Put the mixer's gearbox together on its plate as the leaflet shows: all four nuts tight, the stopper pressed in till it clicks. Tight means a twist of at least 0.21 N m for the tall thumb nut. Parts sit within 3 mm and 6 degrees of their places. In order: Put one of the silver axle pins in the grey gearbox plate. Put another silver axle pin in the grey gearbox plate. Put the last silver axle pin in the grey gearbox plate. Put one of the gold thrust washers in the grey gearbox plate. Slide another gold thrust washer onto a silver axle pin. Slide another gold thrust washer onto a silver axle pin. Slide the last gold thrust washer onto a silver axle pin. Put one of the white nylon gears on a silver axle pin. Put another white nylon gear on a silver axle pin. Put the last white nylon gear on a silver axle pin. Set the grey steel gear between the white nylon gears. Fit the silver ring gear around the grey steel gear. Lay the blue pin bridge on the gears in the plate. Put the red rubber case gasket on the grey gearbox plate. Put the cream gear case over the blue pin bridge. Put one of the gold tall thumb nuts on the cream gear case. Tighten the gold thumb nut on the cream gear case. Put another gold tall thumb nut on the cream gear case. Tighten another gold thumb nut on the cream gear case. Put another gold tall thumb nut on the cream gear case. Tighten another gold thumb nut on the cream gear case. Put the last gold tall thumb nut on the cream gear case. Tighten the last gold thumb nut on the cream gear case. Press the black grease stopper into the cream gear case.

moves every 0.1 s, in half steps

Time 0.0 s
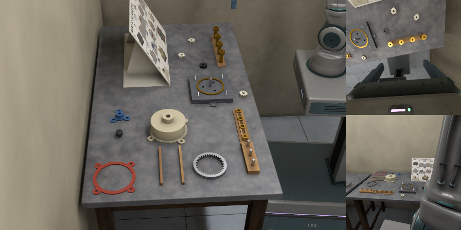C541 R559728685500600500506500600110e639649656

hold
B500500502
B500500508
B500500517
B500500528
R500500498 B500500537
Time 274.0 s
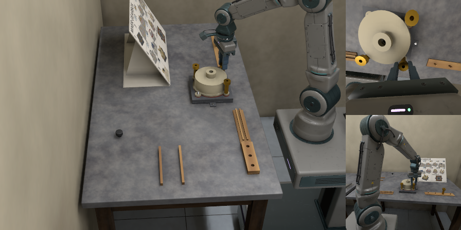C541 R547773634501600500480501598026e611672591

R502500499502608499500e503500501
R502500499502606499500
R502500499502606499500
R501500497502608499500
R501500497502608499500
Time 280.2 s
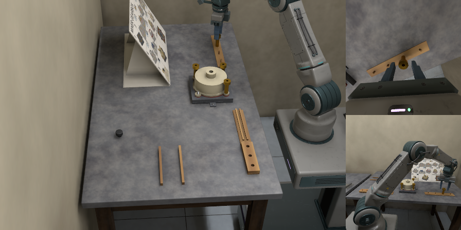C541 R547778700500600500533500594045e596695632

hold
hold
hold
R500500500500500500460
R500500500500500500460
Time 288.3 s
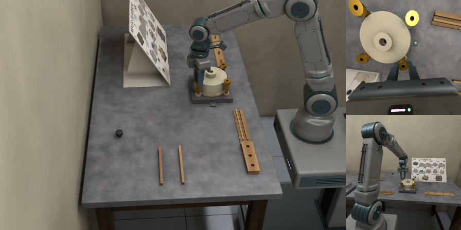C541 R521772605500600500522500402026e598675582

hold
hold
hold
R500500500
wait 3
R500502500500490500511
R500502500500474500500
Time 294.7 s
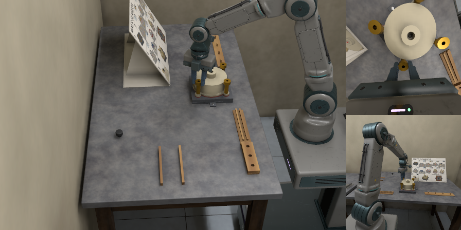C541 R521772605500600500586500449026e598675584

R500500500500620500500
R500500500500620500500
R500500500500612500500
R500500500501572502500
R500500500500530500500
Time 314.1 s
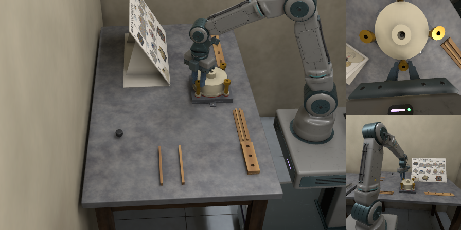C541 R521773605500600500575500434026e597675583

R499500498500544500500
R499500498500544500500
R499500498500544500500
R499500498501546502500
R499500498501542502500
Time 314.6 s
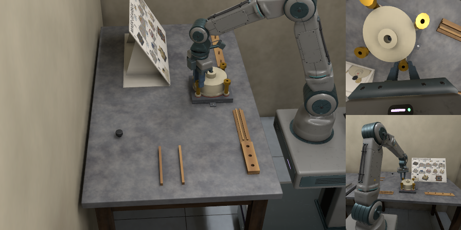C541 R521773605500600500544500410026e597675582

R499500498500528500500
hold
hold
R499500498500502500517
hold
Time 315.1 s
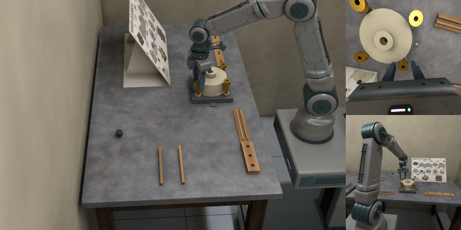C541 R521773604500600500536500407043e597675582

hold
hold
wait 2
R501476502
R497456499500496500500
R486450492500484500500
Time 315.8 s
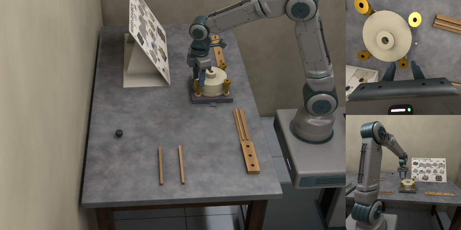C541 R521769605500600500537500407043e598675582

R472462479502466499500
R450476464502444496500
R435486454502424496500
R423496449504412495500
R422502448505410497500e440528504
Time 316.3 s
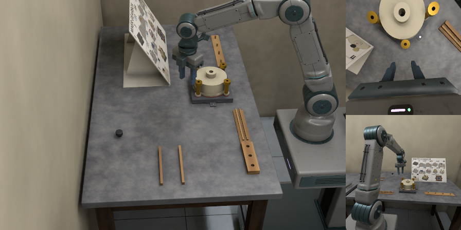C541 R509763596502600502578500437043e590678581

R421508446505410497500
R421512446503410498500
R419512447504410500500
R421512446505410502500
R421512446505410502500
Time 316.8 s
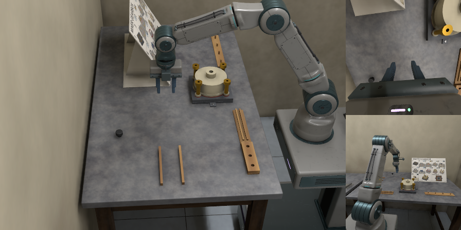C541 R489765582499600508599500512043e575687581

R418514445505410502500
R418512445505410504500
R419512447505410504500
R420512444505410504500
R419518442503410505500
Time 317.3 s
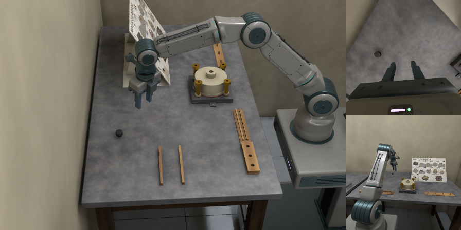C541 R468768568491599508562499579043e560699578

R419522442501410506500
R421526446501412506500
R430534450501422506500
R444540458500438504500
R467538478500462504500
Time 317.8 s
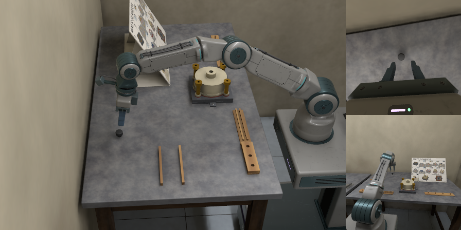C541 R450776555484599499496500600043e546718575

R486532492
R499520498
R500512500500500500500
hold
R500502500
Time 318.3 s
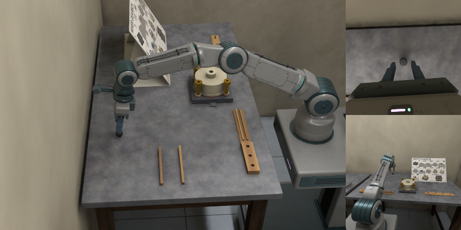C541 R449781554483599498489500599043e544721574

hold
hold
hold
R500516500
R502532499
R502538499
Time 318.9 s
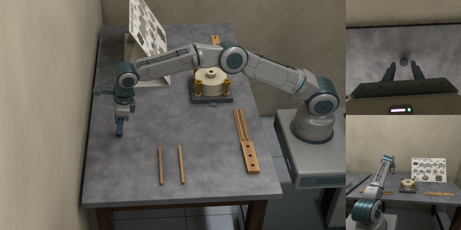C541 R449784553483598498489500599043e544721575

R500530500
R501520502
R501512502
R500504500
hold
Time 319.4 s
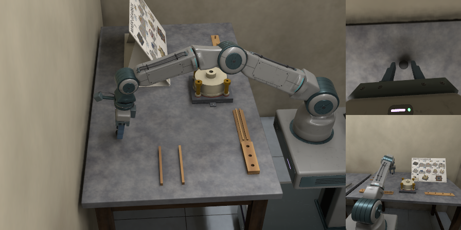C541 R449789553483598498489500599043e544722575

hold
hold
R501500502500500500460
R500500500500500500460
R500500500500500500460
R500500500500500500490
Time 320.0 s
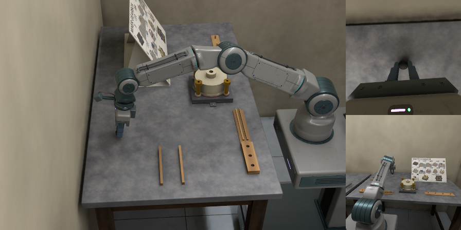C541 R449789553483598498489500599024e544722575

R500500500500500500490
R500500500500500500490
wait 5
R501474502
R504448502e506490506
R512432509500502500500e516474512
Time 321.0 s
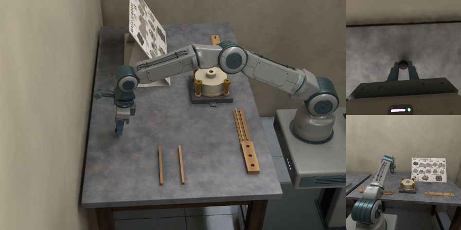C541 R449784553483598498489500599024e545721575

R526440522500506500500
R552446539500510500500
R575450556500514500500
R589458569499518498500
R593468571499518498500
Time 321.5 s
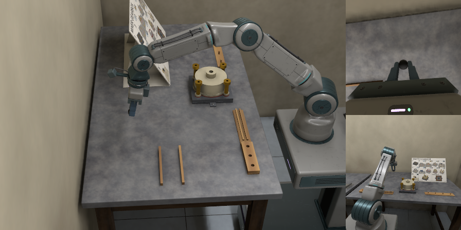C541 R463771564482598500499500600024e558701584

R595474570499518498500
R596474572500518500500
R596476572499518498500
R594478573499518498500
R594478573499518498500
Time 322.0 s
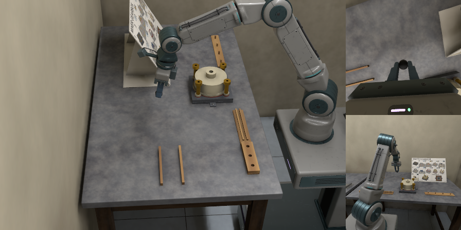C541 R487765583482598502515501599024e581683590

R596476572502518499500
R596476572502518499500
R595478570501518497500
R593478571499518498500
R594480573499518498500
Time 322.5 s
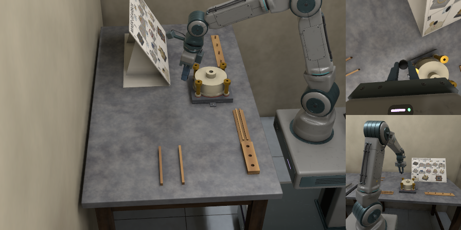C541 R510759601483598505530500595024e603674587

R596484572500518500500
R593492571499518498500
R584506563501516497500
R566518552501514497500
R540526530
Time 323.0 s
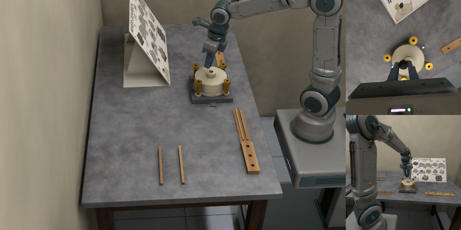C541 R532759617485599507543500590024e617670582

R517528513500504500500
R505524504
R501516502
hold
R499502498
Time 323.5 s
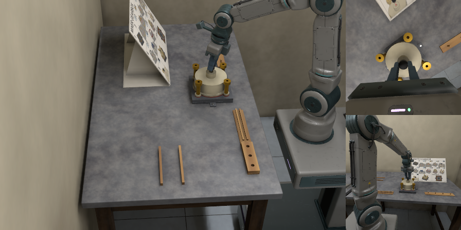C541 R534764619485599508545500589024e617671583

hold
hold
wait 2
R500502500499500498500
R500506500500500496500
R500508500
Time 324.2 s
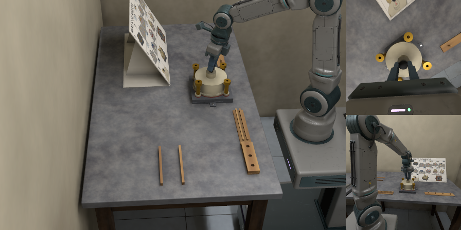C541 R534764619486599507545500589024e616671583

R499510498499500498500
R500510500
R500510500
R500512500
R500510500
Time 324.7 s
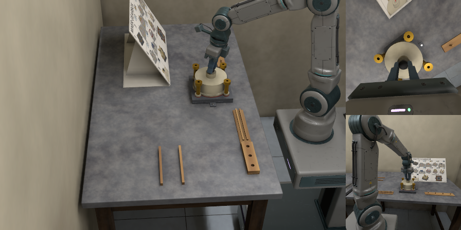C541 R534767619487599507545500589024e615671584

hold
hold
R500506500
R500508500
R500512500
R500514500
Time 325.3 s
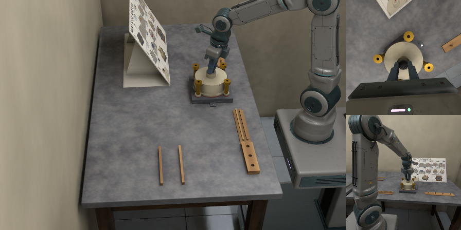C541 R534767619486599507545500589024e615671584

R499518498
R499520498
hold
R499518498
R499514498
R499508498
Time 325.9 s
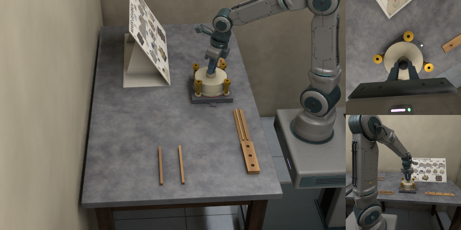C541 R534767619486599507545500589024e615671584

R499502498
R499498498
R499496498
hold
hold
R500500500
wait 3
